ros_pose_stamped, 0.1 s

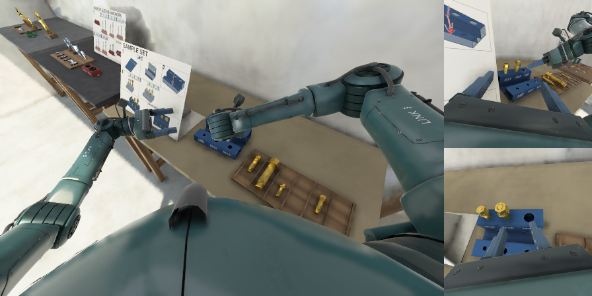R 530 -114 105, 67 -29 -68, -42 -91 -2, 48. L 572 105 131, 15 -99 -6, -99 -15 0, 98. Base. Head -9 52. Camera 104 -11 526, 61 -9 -78, -15 -99 0
right_pose: {position: {x: 0.5298, y: -0.1140, z: 0.1050}, orientation: {x: 0.896, y: -0.201, z: 0.390, w: 0.074}}
right_gripper: {position: 0.0483}
left_pose: {position: {x: 0.5716, y: 0.1055, z: 0.1306}, orientation: {x: 0.552, y: -0.474, z: 0.521, w: 0.447}}
left_gripper: {position: 0.0981}
base: {forward: 0.0000, left: 0.0000, turn_left: 0.000}
head: {pan: -0.149, tilt: 0.900}

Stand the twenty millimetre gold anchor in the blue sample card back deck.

right_pose: {position: {x: 0.5133, y: -0.1275, z: 0.1144}, orientation: {x: 0.918, y: -0.229, z: 0.318, w: 0.063}}
left_pose: {position: {x: 0.5715, y: 0.1054, z: 0.1298}, orientation: {x: 0.552, y: -0.474, z: 0.521, w: 0.447}}
base: {forward: -0.0001, left: 0.0000, turn_left: 0.000}
head: {pan: -0.146, tilt: 0.898}
